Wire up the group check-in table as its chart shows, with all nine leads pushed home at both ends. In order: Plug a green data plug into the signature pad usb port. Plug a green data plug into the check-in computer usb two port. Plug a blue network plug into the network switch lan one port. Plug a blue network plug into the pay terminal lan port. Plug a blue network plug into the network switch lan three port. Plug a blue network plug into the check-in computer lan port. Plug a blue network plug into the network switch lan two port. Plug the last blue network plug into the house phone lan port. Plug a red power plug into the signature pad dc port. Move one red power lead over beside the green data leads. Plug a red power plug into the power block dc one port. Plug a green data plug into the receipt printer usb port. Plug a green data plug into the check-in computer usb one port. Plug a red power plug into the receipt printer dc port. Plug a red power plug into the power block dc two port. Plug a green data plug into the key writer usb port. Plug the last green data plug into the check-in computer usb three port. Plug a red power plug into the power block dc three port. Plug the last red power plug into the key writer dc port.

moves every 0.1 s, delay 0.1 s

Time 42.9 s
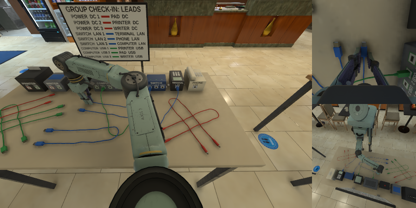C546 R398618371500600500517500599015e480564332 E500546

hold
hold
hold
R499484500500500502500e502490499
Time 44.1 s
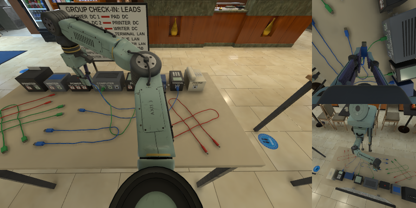C546 R415580370497600502536500593015e490546329 E500546

R564496498499523499500e559494494
R565500498499523499500e559496490
R564501498499523500500e556497486
R566501498499524500500e555498482
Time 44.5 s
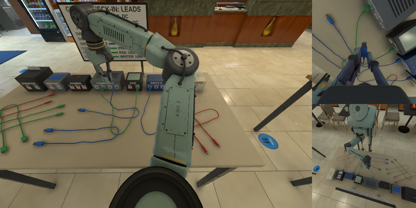C546 R442577369498600503565499576015e516542326 E500546

R566501498499524499500e552499479
R566504499499523499500e549500477
R565509498499523500500e547502474
R561519498499522500500e544507474
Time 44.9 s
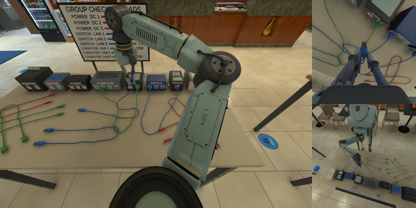C546 R475579367498600503590500544015e545542313 E500546

R557528499499520500500e540512475
R553536499499519500500e536516476
R550539500500518499500e532517477
R547541506500516499500e525519483
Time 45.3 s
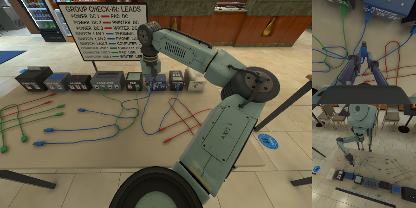C546 R498594366499600503599500516015e562548302 E500546

R541540515500515500500e517520490
R525534528500509500500e502518505
R511526537500504499500e489514518
R501515535e484509521
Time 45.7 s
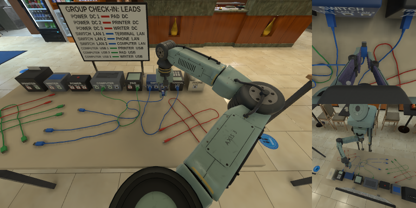C546 R511609377500600501600500501015e563556303 E500546

R499506527e486505516
R499501514e493502507
Re498501502
hold
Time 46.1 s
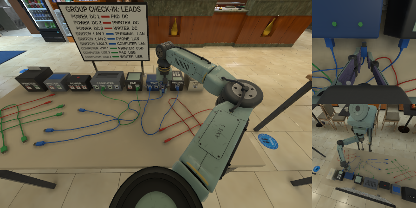C546 R511611384500600502600500500015e560558308 E500546

hold
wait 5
R500499501
R500499503
R500500505500499500500
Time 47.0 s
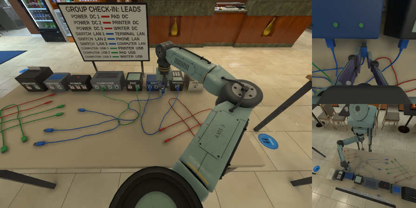C546 R511611385500600502600500501015e559558308 E500546

R500501505
R500500505
R500500505
R500500505
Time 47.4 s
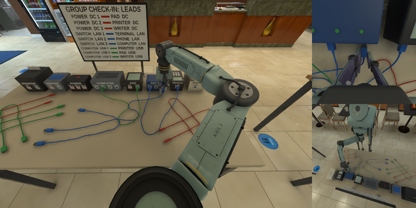C546 R511611387500600502600500501015e558558309 E500546

R500500505
R500500506
R500499506
R499500507
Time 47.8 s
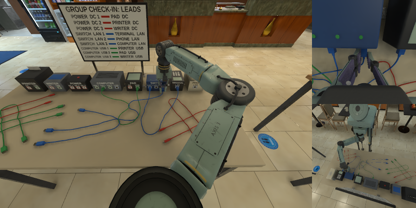C546 R511611389500600502600500501015e556559311 E500546

R499500507
R500500507
R500500509
R500500508
